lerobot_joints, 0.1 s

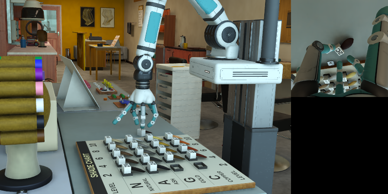R joints -8 35 134 0 11 -111, 411 49 51, 0 0 -100, -49 87 0, 46, tips 0 -31 146, 111 -36 131, 18 25 146, -18 25 146, -113 -36 129. Torso joints 835. Base. Camera 684 1479 433, -19 -96 -18, -98 19 2
{"j1.pos": -7.9, "j2.pos": 34.9, "j3.pos": 133.6, "j4.pos": -0.3, "j5.pos": 11.4, "j6.pos": -111.1, "grip.pos": 29, "thumb_x.pos": 0.0, "thumb_y.pos": -31.0, "thumb_z.pos": 146.3, "index_x.pos": 111.3, "index_y.pos": -36.3, "index_z.pos": 130.6, "middle_x.pos": 18.2, "middle_y.pos": 24.8, "middle_z.pos": 146.5, "ring_x.pos": -17.8, "ring_y.pos": 24.8, "ring_z.pos": 146.3, "little_x.pos": -113.0, "little_y.pos": -36.3, "little_z.pos": 129.1, "t1.pos": 834.8, "forward.pos": 0.0, "left.pos": 0.0, "turn_left.pos": 0.0}

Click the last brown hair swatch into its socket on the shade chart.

{"j1.pos": -7.8, "j2.pos": 35.6, "j3.pos": 133.3, "j4.pos": -0.3, "j5.pos": 11.0, "j6.pos": -111.2, "grip.pos": 29, "thumb_x.pos": 0.0, "thumb_y.pos": -30.3, "thumb_z.pos": 145.8, "index_x.pos": 113.3, "index_y.pos": -36.5, "index_z.pos": 128.6, "middle_x.pos": 18.5, "middle_y.pos": 25.0, "middle_z.pos": 146.6, "ring_x.pos": -17.6, "ring_y.pos": 25.3, "ring_z.pos": 146.0, "little_x.pos": -112.3, "little_y.pos": -36.8, "little_z.pos": 129.1, "t1.pos": 834.7, "forward.pos": 0.0, "left.pos": 0.0, "turn_left.pos": 0.0}
